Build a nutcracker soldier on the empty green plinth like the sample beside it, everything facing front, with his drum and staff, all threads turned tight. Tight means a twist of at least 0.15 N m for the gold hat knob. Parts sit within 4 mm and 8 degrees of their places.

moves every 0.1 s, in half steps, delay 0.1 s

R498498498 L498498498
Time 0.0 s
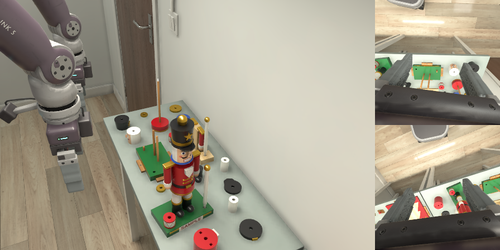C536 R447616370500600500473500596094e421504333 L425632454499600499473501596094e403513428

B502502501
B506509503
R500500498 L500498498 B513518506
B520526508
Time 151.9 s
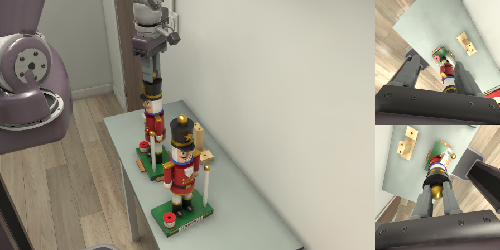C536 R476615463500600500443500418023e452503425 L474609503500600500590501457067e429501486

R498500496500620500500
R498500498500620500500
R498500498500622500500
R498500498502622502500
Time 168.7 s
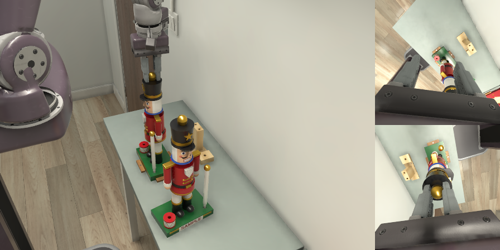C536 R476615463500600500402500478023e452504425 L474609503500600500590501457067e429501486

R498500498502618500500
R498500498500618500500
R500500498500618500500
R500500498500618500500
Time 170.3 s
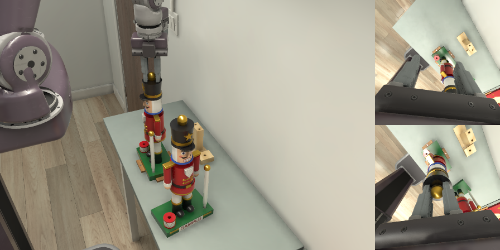C536 R476616463499600500600501491023e452504425 L474609503500600500590501457067e429501486

R500498498500528498500
R498498498
R498498498502502500500
hold
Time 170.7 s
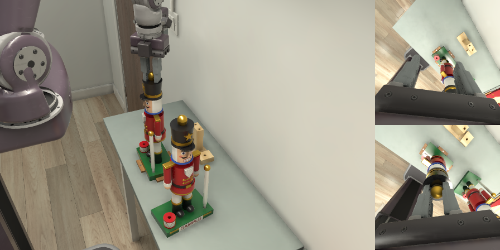C536 R476615463500600500595500470023e452504425 L474609503500600500590501457067e429501486

hold
hold
hold
hold
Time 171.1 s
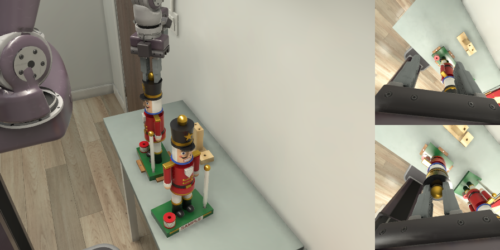C536 R476615463500600500595500470023e452504425 L474609503500600500590501457067e429501486

hold
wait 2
R498498498500500500525
hold
hold
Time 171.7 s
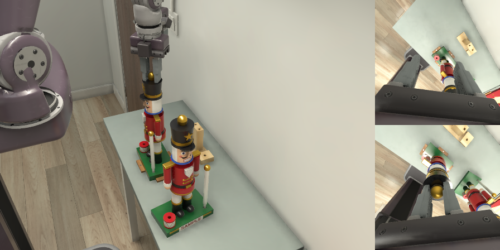C536 R476615463500600500595500470025e452504425 L474609503500600500590501457067e429501486

hold
R500494498
R500474498
R502450494
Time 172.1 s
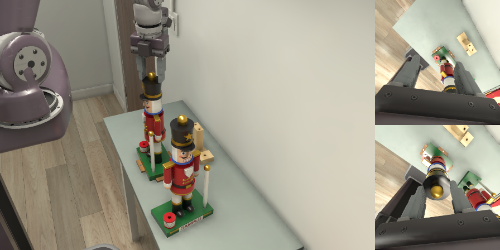C536 R477615463500600500595500470048e452504425 L474609503500600500590501457067e429501486

R509434472
R519428447500500500522
R527430433
R530436428
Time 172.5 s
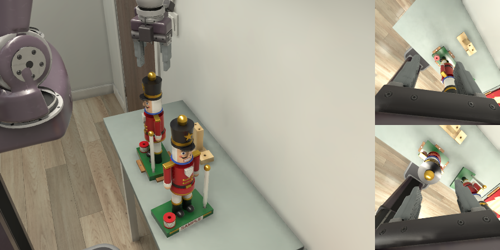C536 R479603458500600501595500470066e449497416 L474609504500600500590501457067e429501486

R527446439
R518460455
R509480476
R501492490
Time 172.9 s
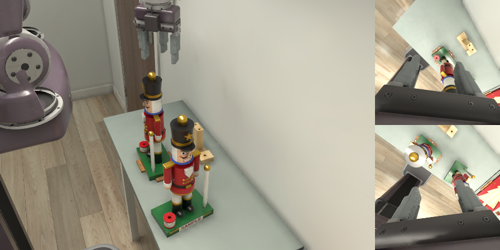C536 R485591445500600501595501470070e446491405 L474609503500600500590501457067e429501486

hold
hold
hold
hold
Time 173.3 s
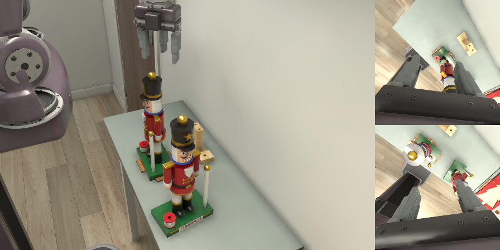C536 R485590445500600501595500470070e446490405 L474609503500600500590501457067e429501486

hold
hold
hold
hold
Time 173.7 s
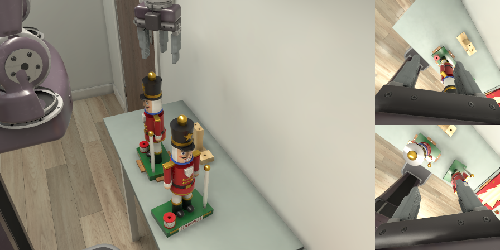C536 R485590445500600501595500470070e446490405 L474609503500600500590501457067e429501486

hold
hold
hold
hold
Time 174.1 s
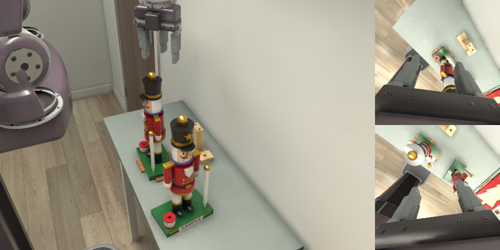C536 R485590445500600501595500470070e446490405 L474609503500600500590501457067e429501486

done
